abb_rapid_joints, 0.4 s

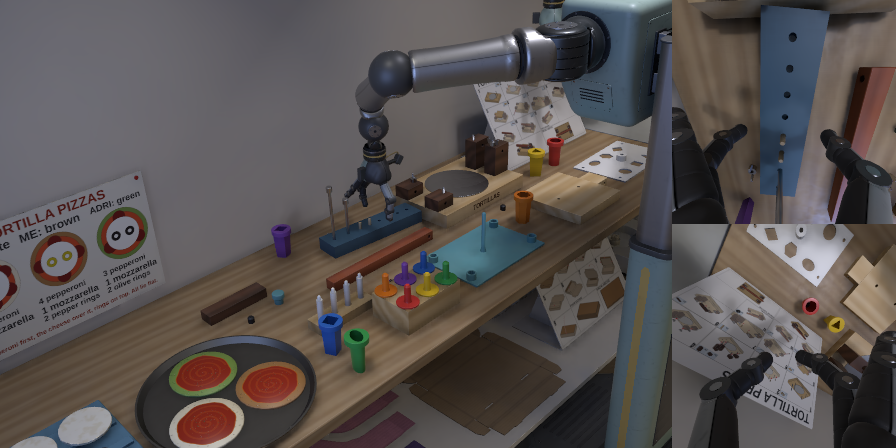R joints 135 56 -130 112 -80 21 9, 475 -351 323, 0 0 -100, -64 77 0, 25, tips 0 -22 144, 23 101 131, 0 21 146, -23 98 133. L joints 89 56 -116 95 -63 -3 122, 511 370 75, 2 0 -100, -99 10 -2, 85, tips 0 52 145, 23 -103 129, 0 -51 147, -23 -101 131. Torso joints 873. Base. Camera -748 1541 949, 68 -56 -47, -66 -75 -8
T_ROB_R: MoveAbsJ [134.7,56.4,-130.1,112.3,-80.4,20.7,9.3], vmax, fine, tool0;
T_ROB_R: g_MoveTo 25.2;
T_ROB_R: Set_thumb [0.0,-22.1,144.5];
T_ROB_R: Set_index [23.0,100.8,130.8];
T_ROB_R: Set_middle [0.0,20.8,146.4];
T_ROB_R: Set_ring [-23.0,97.8,133.4];
T_ROB_L: MoveAbsJ [89.4,56.0,-115.7,94.5,-62.6,-3.3,122.1], vmax, fine, tool0;
T_ROB_L: g_MoveTo 85.1;
T_ROB_L: Set_thumb [0.0,52.3,144.9];
T_ROB_L: Set_index [23.0,-102.7,129.2];
T_ROB_L: Set_middle [0.0,-50.5,146.5];
T_ROB_L: Set_ring [-23.0,-100.5,131.1];
Set_torso [873.1];
Set_base [0.0,0.0,0.0];

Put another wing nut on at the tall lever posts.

T_ROB_R: MoveAbsJ [134.7,56.3,-130.2,112.3,-80.4,20.7,9.2], vmax, fine, tool0;
T_ROB_R: g_MoveTo 26.0;
T_ROB_R: Set_thumb [0.0,-22.2,144.7];
T_ROB_R: Set_index [23.0,103.5,129.0];
T_ROB_R: Set_middle [0.0,21.1,146.5];
T_ROB_R: Set_ring [-23.0,102.4,128.7];
T_ROB_L: MoveAbsJ [89.2,55.7,-115.7,94.2,-62.4,-3.2,122.1], vmax, fine, tool0;
T_ROB_L: g_MoveTo 85.3;
T_ROB_L: Set_thumb [0.0,52.7,144.9];
T_ROB_L: Set_index [23.0,-102.1,129.4];
T_ROB_L: Set_middle [0.0,-50.9,146.5];
T_ROB_L: Set_ring [-23.0,-103.4,128.2];
Set_base [-0.1,0.1,0.0];
